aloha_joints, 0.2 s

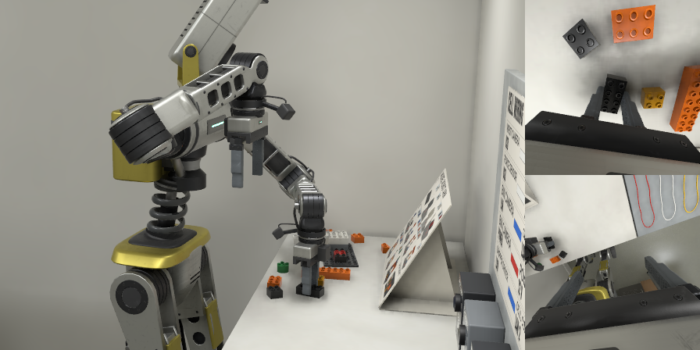R joints 113 68 -78 134 -59 107 -109, 270 -240 370, 0 0 -100, 0 -100 0, 110. L joints 35 33 -70 113 -136 94 60, 317 106 19, 0 1 -100, 17 99 1, 31. Torso joints 476. Base. Camera 741 -1620 687, -30 93 -21, 95 31 1
[0.615, 0.581, -1.213, 1.977, -2.369, 1.648, 1.047, 0.28, 1.972, 1.193, -1.357, 2.337, -1.038, 1.872, -1.899, 1.00, 0.476, 0.000, 0.000, 0.000]

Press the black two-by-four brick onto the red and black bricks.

[0.616, 0.579, -1.213, 1.974, -2.368, 1.648, 1.046, 0.18, 1.972, 1.193, -1.357, 2.337, -1.038, 1.872, -1.899, 1.00, 0.476, 0.000, 0.000, 0.000]
